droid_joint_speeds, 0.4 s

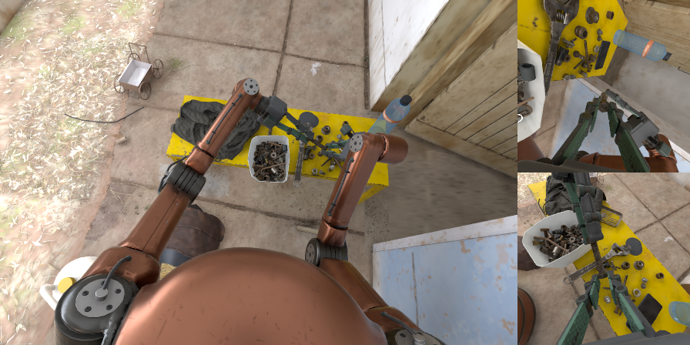R joints 42 -6 16 111 13 -111 113, 687 -186 613, 37 37 -85, 91 -35 24, 20. L joints 64 14 -16 63 88 -86 -147, 715 -94 641, -23 -87 -43, 14 -47 87, 21. Torso joints 158. Camera 249 8 1421, 36 5 -93, 15 -99 0

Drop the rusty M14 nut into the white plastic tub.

[0.00, 0.00, 0.00, 0.00, 0.00, 0.00, 0.00, 1.00, 0.01, 0.02, -0.03, 0.00, 0.04, 0.02, 2.10, 0.87, -0.001]
